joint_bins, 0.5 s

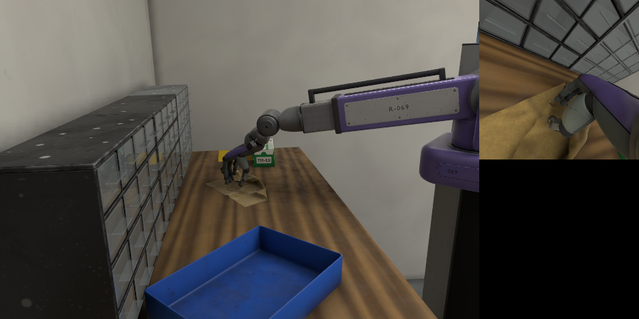R joints 68 81 67 -9 -42 13, 291 -617 30, 1 -5 -100, 22 -97 5, 32, tips 15 25 121, 21 71 123, 4 71 123, -12 72 120, -28 74 108. Torso joints 673. Camera 1093 163 423, -70 -66 -28, -68 73 -3

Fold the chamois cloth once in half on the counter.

129 124 129 130 132 125 89 128 128 128 128 128 128 128 128 128 128 128 128 128 128 128 128
